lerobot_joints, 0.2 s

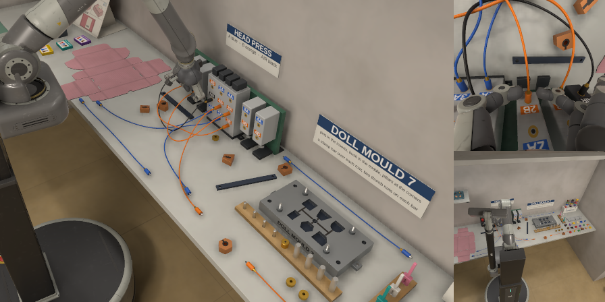R joints 0 48 6 102 17 21 -121, 667 95 102, 22 20 -95, -15 97 17, 22, tips 0 -23 157, 30 126 156, 0 23 159, -30 126 156. Torso joints 866. Base. Camera -28 -1224 1107, 42 62 -66, 86 -51 6
{"j1.pos": 0.5, "j2.pos": 47.7, "j3.pos": 5.7, "j4.pos": 101.8, "j5.pos": 17.3, "j6.pos": 21.1, "j7.pos": -120.8, "grip.pos": 15, "thumb_x.pos": 0.0, "thumb_y.pos": -23.1, "thumb_z.pos": 157.3, "index_x.pos": 30.3, "index_y.pos": 125.5, "index_z.pos": 156.2, "middle_x.pos": 0.0, "middle_y.pos": 22.7, "middle_z.pos": 158.8, "ring_x.pos": -30.3, "ring_y.pos": 125.6, "ring_z.pos": 156.2, "t1.pos": 866.3, "forward.pos": 0.0, "left.pos": 0.0, "turn_left.pos": 0.0}

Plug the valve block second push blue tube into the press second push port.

{"j1.pos": 0.5, "j2.pos": 47.8, "j3.pos": 5.8, "j4.pos": 101.9, "j5.pos": 17.3, "j6.pos": 21.0, "j7.pos": -120.8, "grip.pos": 13, "thumb_x.pos": 0.0, "thumb_y.pos": -22.8, "thumb_z.pos": 157.9, "index_x.pos": 30.3, "index_y.pos": 124.3, "index_z.pos": 156.5, "middle_x.pos": 0.0, "middle_y.pos": 20.9, "middle_z.pos": 159.7, "ring_x.pos": -30.3, "ring_y.pos": 124.3, "ring_z.pos": 156.5, "t1.pos": 866.3, "forward.pos": 0.2, "left.pos": 0.0, "turn_left.pos": 0.0}
